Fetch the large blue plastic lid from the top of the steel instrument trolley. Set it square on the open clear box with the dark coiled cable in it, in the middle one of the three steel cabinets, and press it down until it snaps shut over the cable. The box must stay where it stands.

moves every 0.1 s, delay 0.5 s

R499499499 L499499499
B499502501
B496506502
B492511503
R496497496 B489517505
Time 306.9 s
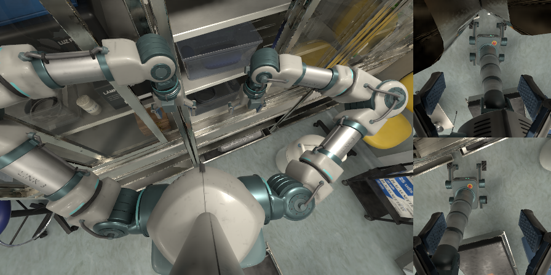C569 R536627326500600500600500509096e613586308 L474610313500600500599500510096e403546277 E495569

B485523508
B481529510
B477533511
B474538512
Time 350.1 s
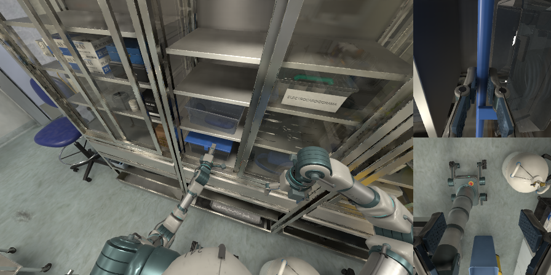C547 R566634302500600500596500473096e629617269 L509679395531503595499600498013e449701281 E516547

R499520499e500522501 Le500515512
R499521499e500523501 Le500515512
R499522499e500523501 L498498498e501515512
R498522499e500523501 Le502515512
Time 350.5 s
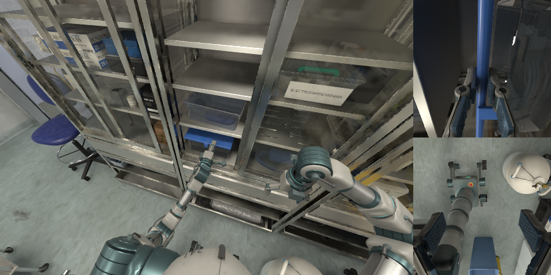C547 R566634301500600500596500473096e629617269 L509670395531503595499600498013e447700285 E516547

R498522499e501523501 Le502515513
R499521499e500523501 Le503515514
R499520499e500522501 Le503515514
R499519499e500522502 Le503515514
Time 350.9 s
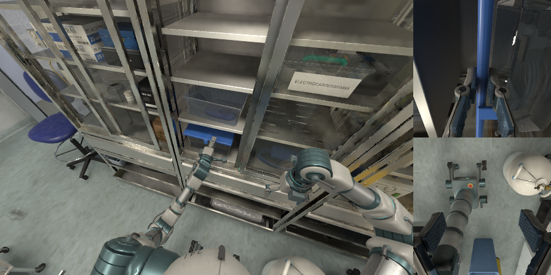C547 R566635300500600500596500473096e629618268 L509662394531503595499600498013e447698289 E516547

R499519499e500522502 L499498499e504514514
R499520499e500522502 Le504514514
R499520499e500523502 Le505514514
R498520499e500522503 Le505514514
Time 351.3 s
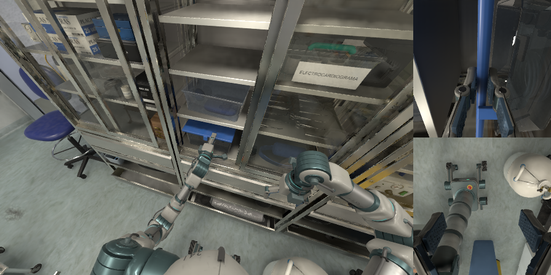C547 R566636299500600500596500473096e629618267 L508653392531503595499600497013e447696292 E516547

R498520499e500522503 Le505514514
R499519499e500522503 Le505513514
R499517499e500521503 Le506512514
R499516499e500520504 L499498498e506513514
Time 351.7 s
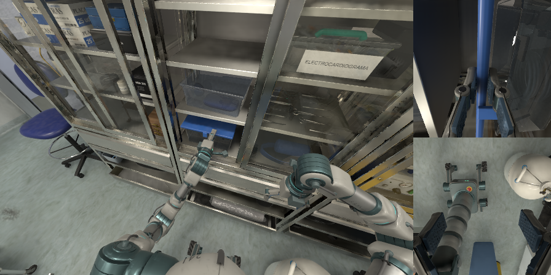C547 R565636296500600500596500473096e629617265 L508642390531503595499600497013e448692295 E516547

R499515499e500520505 L499499498e507513514
R498514499e500518504 Le506511513
R498512499e500515503 Le505509511
R499511498e501514503 Le504507509
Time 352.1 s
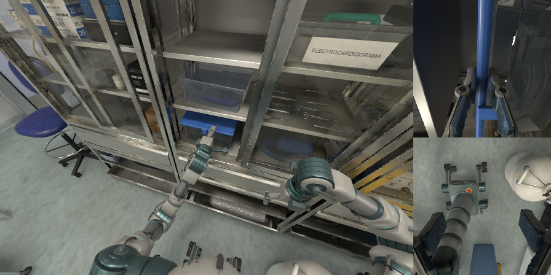C547 R564636293500600500596500473096e628617263 L507633387531503595499600497013e449689298 E516547

R499510498e501513502 Le504506508
R499508499e500511502 L498499499e503505506
R499507499e500509502 Le502504505
R498505499e500508502 L498500499
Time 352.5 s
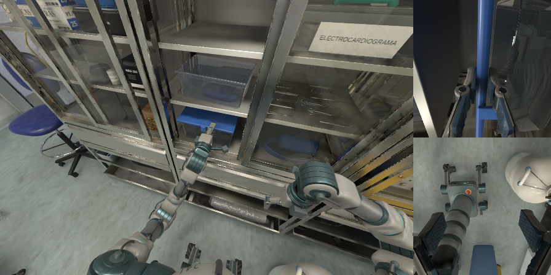C547 R563634289500600500596500473096e627616260 L506625382531503595499600497013e450685299 E516547

R498503499e500506502
R499501499 L499499499
R499500499
hold
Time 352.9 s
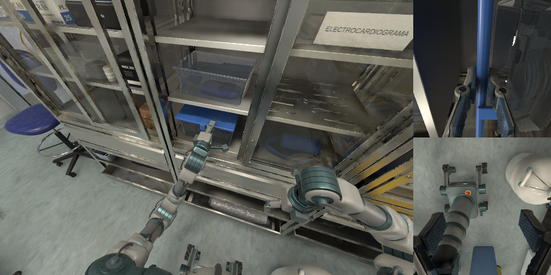C547 R562634286500600500596500473096e627616258 L505621380531503595499600497013e451684300 E516547

hold
hold
hold
L499504501
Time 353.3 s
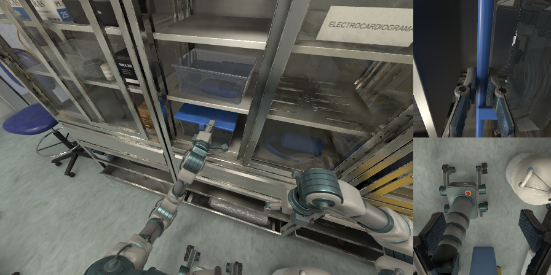C547 R562634285500600500596500473096e627615257 L505619379531503595499600498013e451683300 E516547

L500510503501499501500
L500514504
L500514504
L500512502
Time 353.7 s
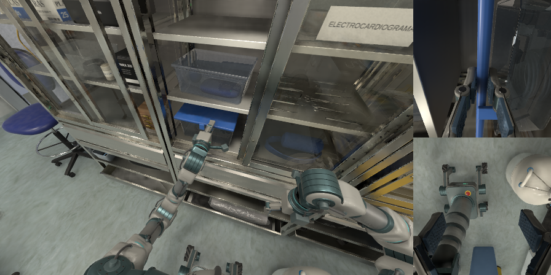C547 R562634285500600500596500473096e627616258 L505619379531503595499600498013e451683300 E516547

L499508500500500500510
L499504499500500500509
hold
hold
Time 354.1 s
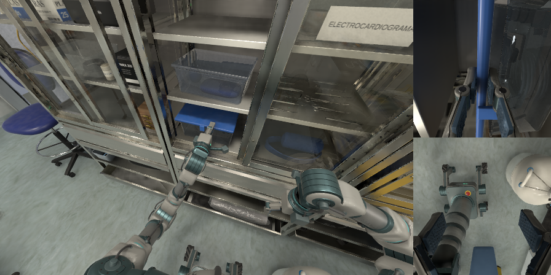C547 R562634285500600500596500473096e627616258 L505625381530502595498600498013e450685297 E516547

L499499499
L498499496
L497499493
L495498490
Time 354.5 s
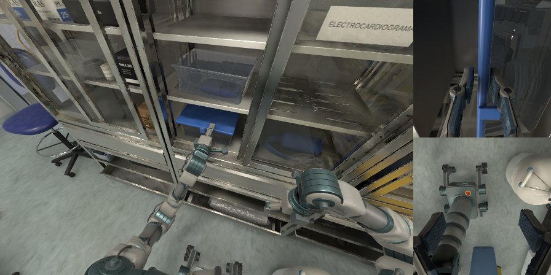C547 R562634285500600500596500473096e627616258 L505628381530502595498600498022e449687296 E516547

L495498487
L495499488
L496499492
hold
L499499498
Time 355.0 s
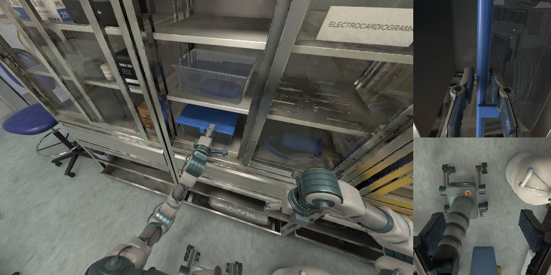C547 R562634285500600500596500473096e627616258 L505628379530502595498600498022e449687295 E516547

L499499499
hold
hold
hold
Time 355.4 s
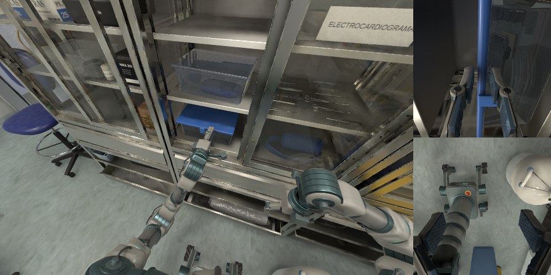C547 R562634285500600500596500473096e627616258 L503628375530502595498600498022e448689293 E516547

hold
L499498500
hold
L499498499
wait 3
L499499500500500500478
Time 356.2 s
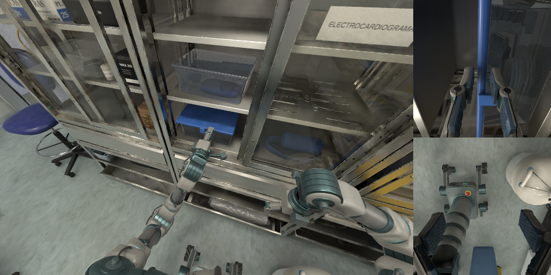C547 R562634285500600500596500473096e627616258 L503628375530502595498600498022e448688293 E516547

hold
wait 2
L498498499
L499496500
L499494501
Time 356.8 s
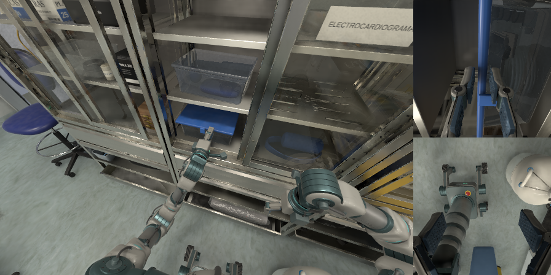C547 R562634285500600500596500473096e627616258 L504628375530502595498600498014e448688293 E516547

L501494505
L502496509
L502497510
L502498509
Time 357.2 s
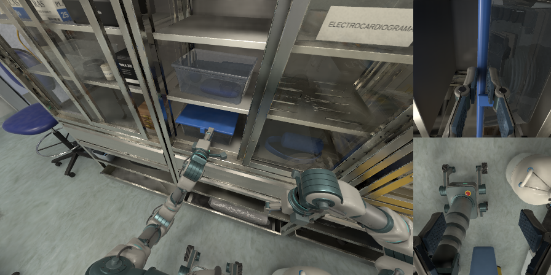C547 R562634285500600500596500473096e627616258 L503627376530503595498600498013e448688294 E516547

L501499506
L500499504
L500500502
L499501500500500500510
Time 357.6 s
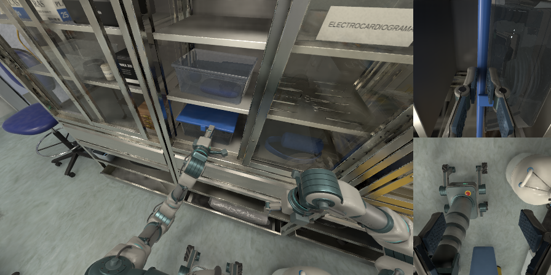C547 R562634285500600500596500473096e627616258 L504626379530503595498600498013e449686296 E516547

L499501499
hold
hold
hold
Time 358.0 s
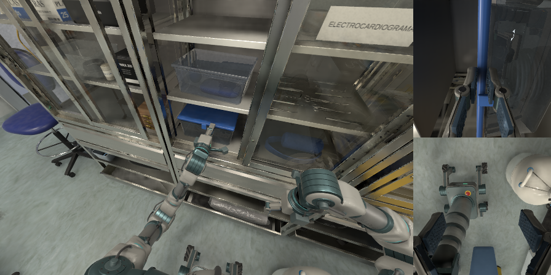C547 R562634285500600500596500473096e627616258 L505627382530503595498600498013e449686297 E516547

hold
L497498494
L495496490500500500527
L496487489e505499501
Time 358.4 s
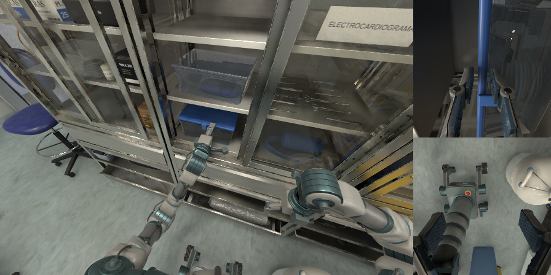C547 R562634285500600500596500473096e627616258 L505627382530503595498600498023e449686297 E516547

L497477493
L498468498
L499465505
L500473521
L502486537
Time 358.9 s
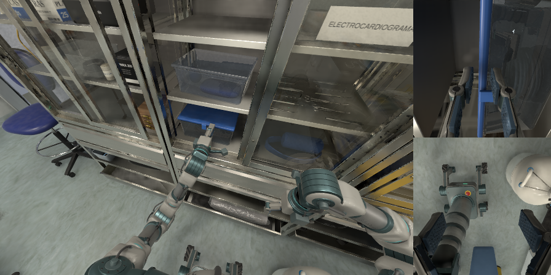C547 R562634285500600500596500473096e627616258 L504625379530503595498600498038e450686296 E516547

L502495547
L502498550501501500500
L501498552e502480515
L501498550
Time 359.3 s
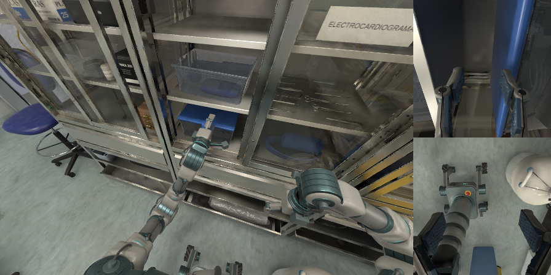C547 R562634285500600500596500473096e627616258 L505613382530503595498600497050e453678305 E516547

L502499545
L502499539
L501502527500501499500
L500506515
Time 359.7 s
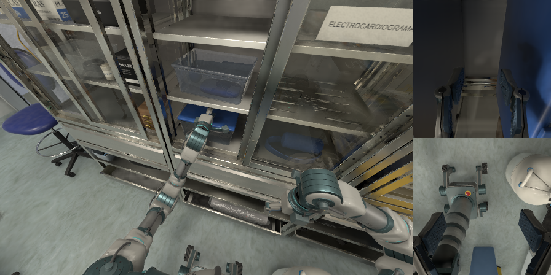C547 R562634285500600500596500473096e627616258 L506612404531503595497600498050e454669312 E516547

L499510506
L499512501
L499514500
L499518501
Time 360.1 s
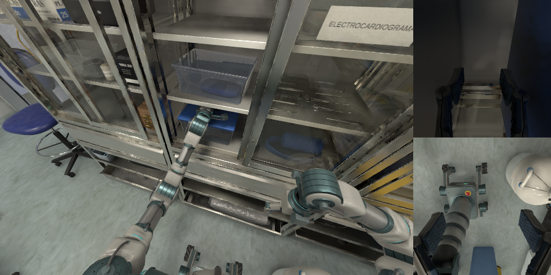C547 R562634285500600500596500473096e627616257 L507612421531503595498600498050e455660317 E516547

L499523502
L499526502
L499527503
hold
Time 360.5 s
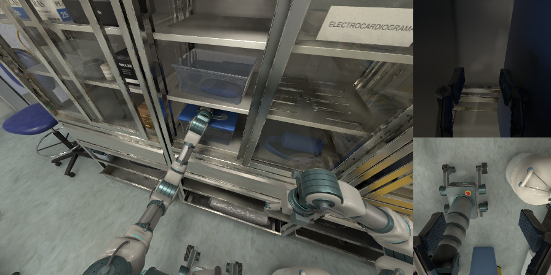C547 R562634285500600500596500473096e627616258 L507615423532501595499600499048e455661317 E516547

hold
hold
L499520502
L499514502
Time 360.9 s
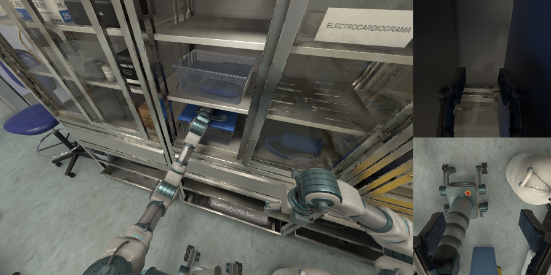C547 R562634287500600500596500473096e627616260 L507616424532500595499600500046e454662318 E516547

L499503501
L498492497
L497488484e503505497
L496486468
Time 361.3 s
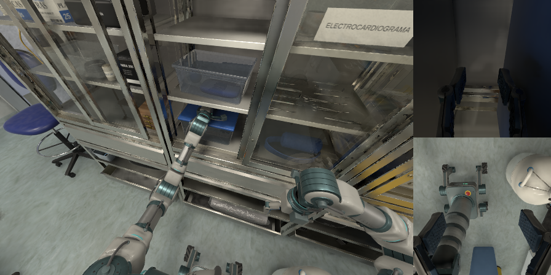C547 R562634287500600500596500473096e627616260 L507616425532501595498600499046e454661319 E516547

L496492456501499500500
L496496450
L496499448
L495499448
